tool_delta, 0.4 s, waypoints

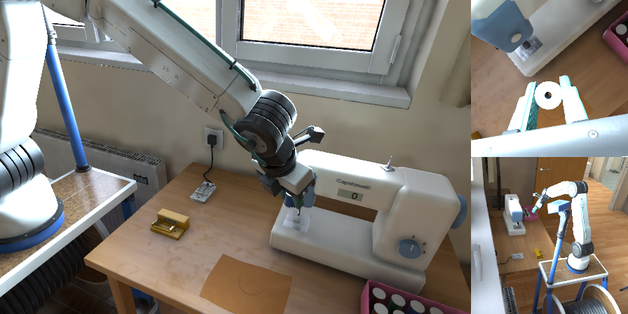R 135 356 460, 37 88 30, 63 0 -78, 27. Camera 611, 2 49 87, 100 -4 0

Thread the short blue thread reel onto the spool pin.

R591541498491500516473
